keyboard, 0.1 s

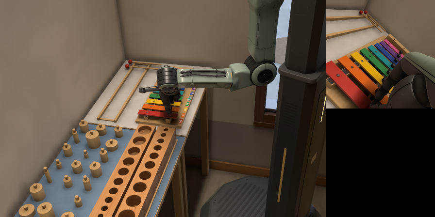R -56 995 1335, 0 100 3, 8 -3 100, 2, tips 19 41 149, 21 70 150, 8 52 86, -13 49 76. Base. Camera 1814, -5 60 80, 100 8 0

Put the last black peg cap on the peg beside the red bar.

> x2
